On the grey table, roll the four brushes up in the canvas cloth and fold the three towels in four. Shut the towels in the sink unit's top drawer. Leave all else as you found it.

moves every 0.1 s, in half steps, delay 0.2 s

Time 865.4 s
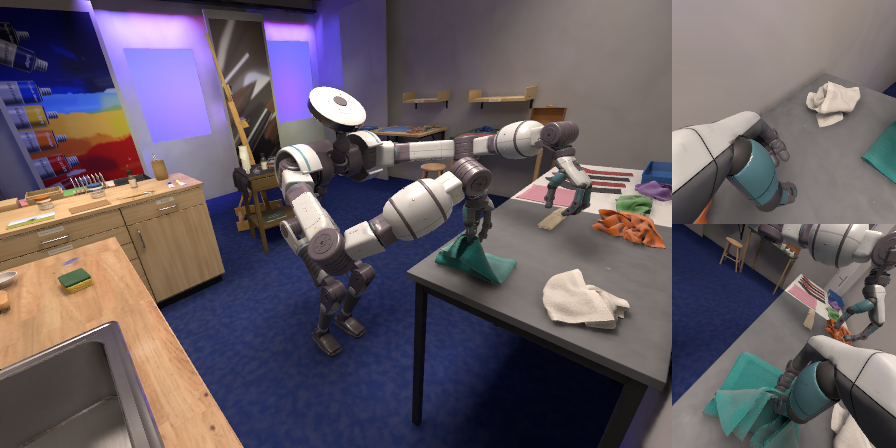C524 R606622469493600494575510565000t523542654i532564654m504561654e491614446 L686611491476597506453483586037t521471653i530414654m506413654e652581616

R541538541483500519500
R537540537483500519500e562476525
R536542535483500519500
R536542535482500521500
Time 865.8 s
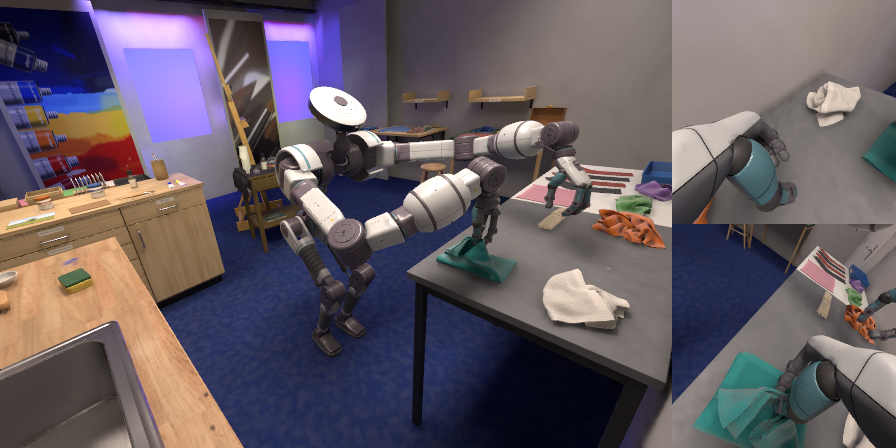C524 R616630477476595480572531562000t523542654i532564654m504561654e508608452 L686611491476597506453483586037t521471653i530414654m506413654e652581616

R539548537480500523500e567476539
R537550537480498523500i497481492e566460537
R522534524487498513500e541464521
R507512509494500504500t502534486
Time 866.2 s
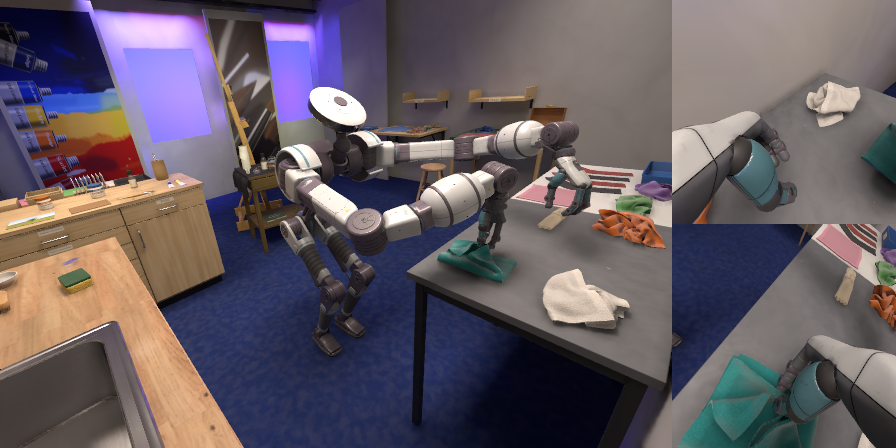C524 R623640484461586468565551557000t523542654i532563654m504561654e522602460 L686611491476597506453483586037t521471653i530414654m506413654e652581615

hold
Rt502535486m502490495
hold
hold
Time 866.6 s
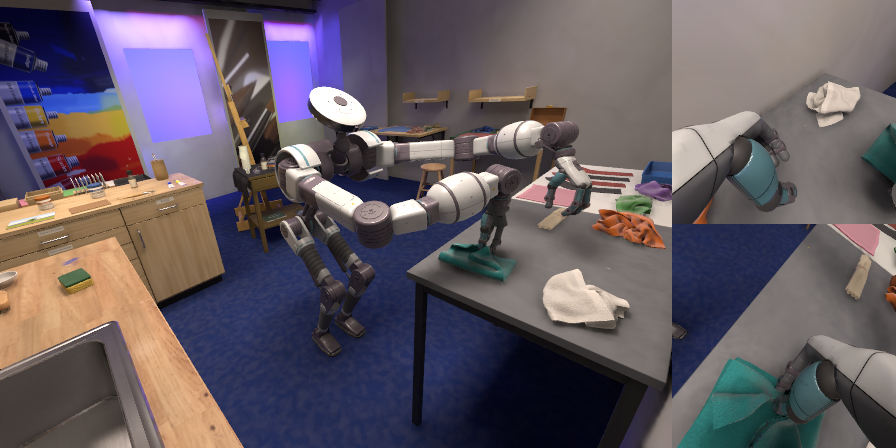C524 R623641485460585465564553555000t523542654i532563655m504561654e524600461 L686611491476597506453483586037t521471653i530414654m506413654e652581616

hold
Rt501527490i497489494m502496497
Rt499510496i498503499m501508500
Rt498496499i499518502m500517501
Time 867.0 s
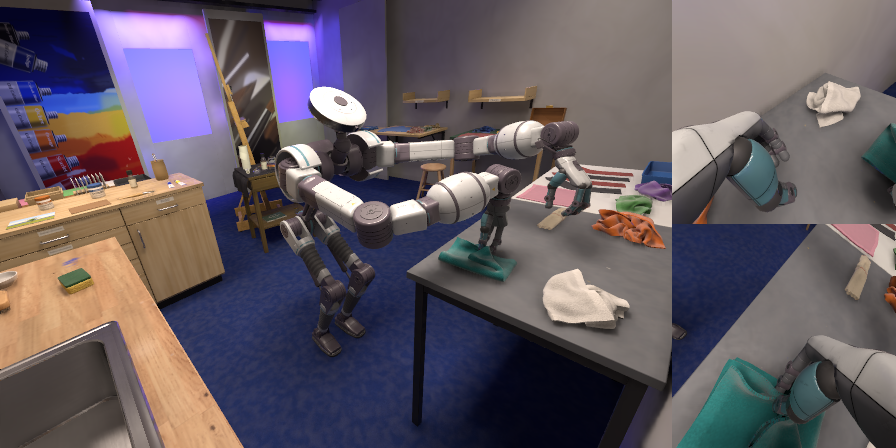C524 R624641485460585465564553555000t523542654i532563655m504561654e524600461 L686611491476597506453483586037t521471653i530414654m506413654e652581616

Rt498493499i499515500m501516500
Rt498490500i499512499m502512500
Rt499495500i499503499m501504500
Rt500499500
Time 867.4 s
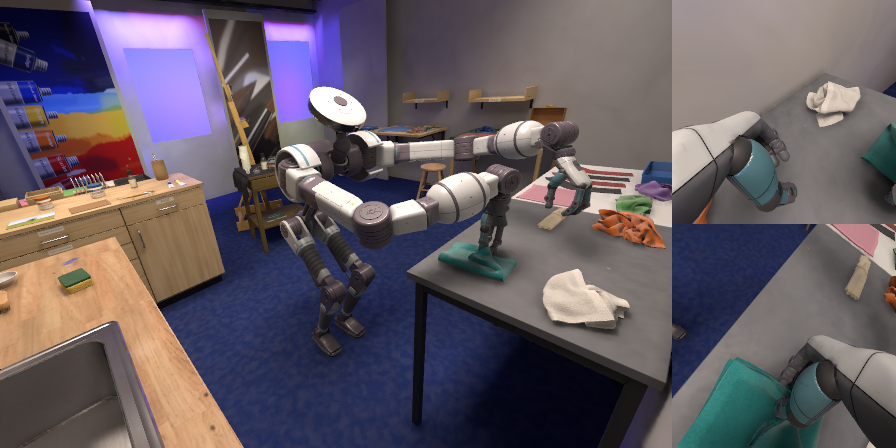C524 R624641485460585465564553555022t521537653i530580655m505579654e524600461 L686611491476597506453483586037t521471653i530414654m506413654e652581616

Ri500498500
Rt501503500i500499500
Rt501506499i500498499m500499500
Rt501509498i500496499m500498499
hold
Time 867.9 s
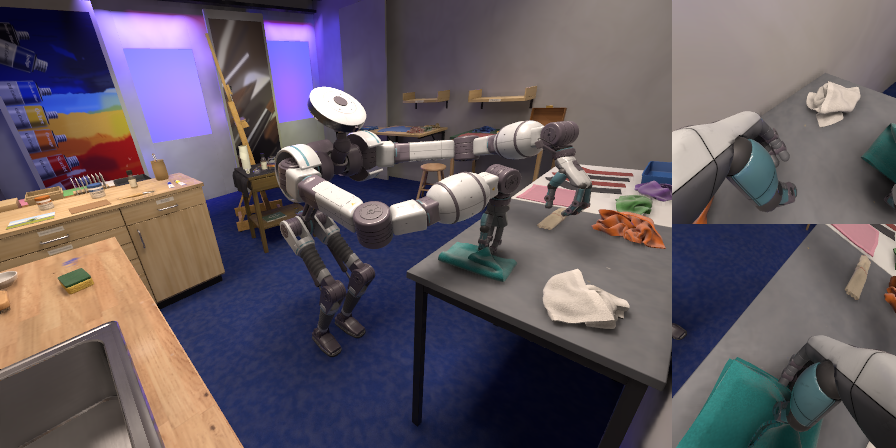C524 R624641485460585465564553555022t522538653i529580654m506580654e524600461 L686611491476597506453483586037t521471653i530414654m506413654e652581616

hold
Rt499500500
Rt499498501i500501500
Rt499497502i500502501m500500501
Rt500496501i500503501m500501501
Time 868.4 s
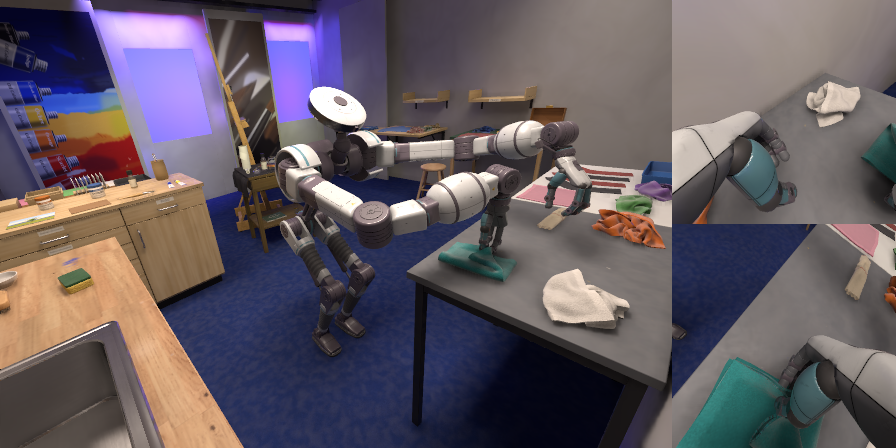C524 R624641485460585465564553555012t522544651i529576653m506578653e524600461 L686611491476597506453483586037t521471653i530414654m506413654e652581616

R506498504i500501501m500500501
R511496509502500498500t500499500m500499500
R515496513
R515496513502500498500
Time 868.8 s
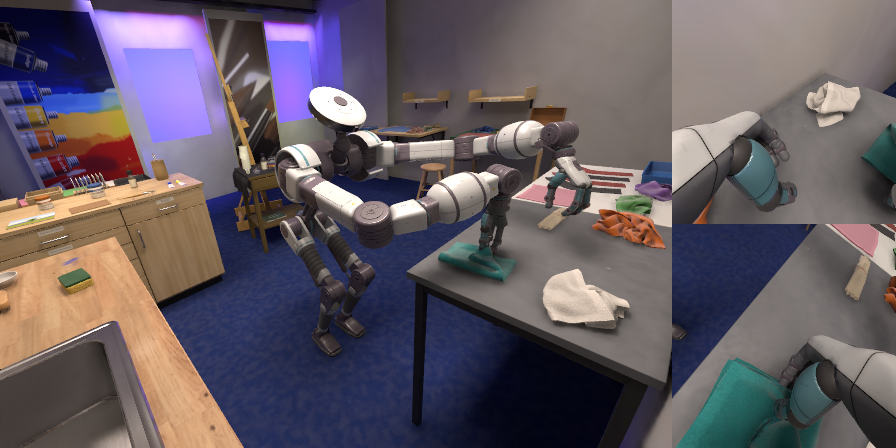C524 R624641485460585465564553555017t522541652i529578655m506579654e524600461 L686611491476597506453483586037t521471653i530414654m506413654e652581616

R515496515502500498500
R515494513502500496500
R511480509504500494500t500497501m500501500
R508464503507500492500t500496501i500501500
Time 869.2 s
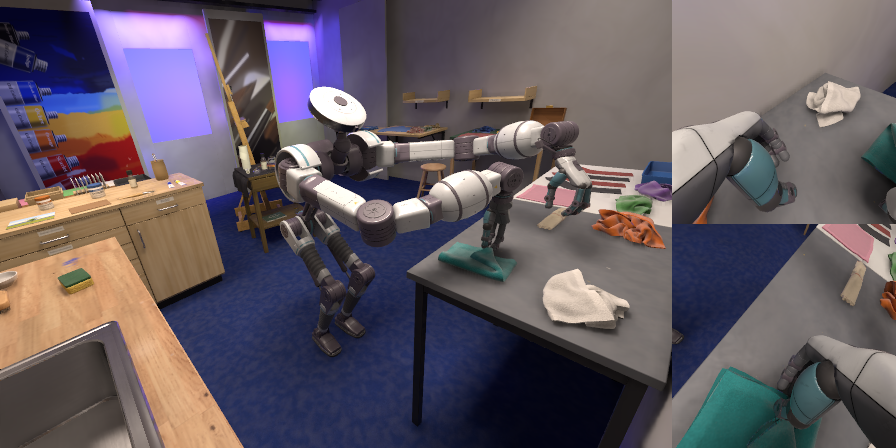C524 R628640488461586467565551556017t522541653i529578655m506578654e527600463 L686611491476597506453483586037t521471653i530414654m506413654e652581616

R504452500509500491500
R504452500509500489500t500498500m500501500
R504452500509500489500
R504454498509500491500
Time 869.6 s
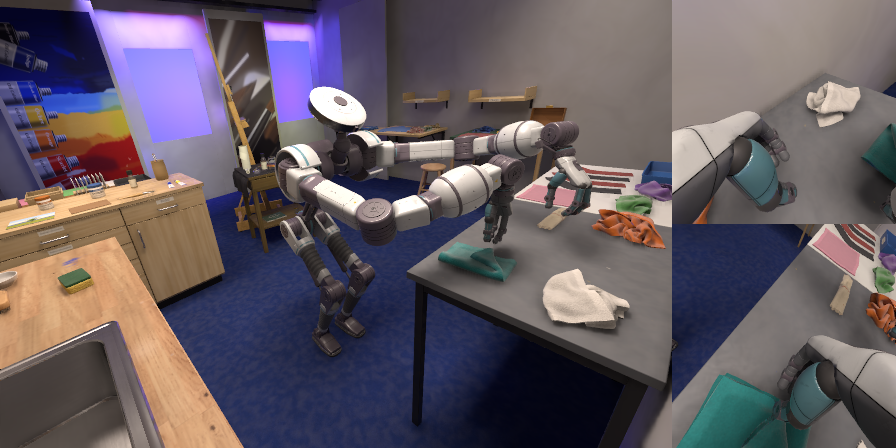C524 R629633489466590471568544558021t521537653i529579655m506579654e527599463 L686611491476597506453483586037t521471653i530414654m506413654e652581616

R502466498e494486494
R500486500502500498500e498490496
hold
R500502500
